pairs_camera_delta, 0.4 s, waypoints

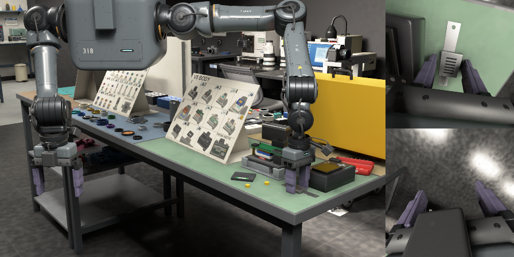R -344 159 1132, 2 97 26, -99 -2 15, 94. L 308 171 1292, 2 97 26, -79 17 -59, 48. Base. Camera 1393, -2 -97 -26

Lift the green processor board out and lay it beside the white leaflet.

R: position x=+0 y=+0 z=+0 | L: position x=-1 y=-39 z=-8 rotation rx=-0.1 ry=+0.0 rz=-0.1 | base forward=+0 left=+0 turn_left=+0.0
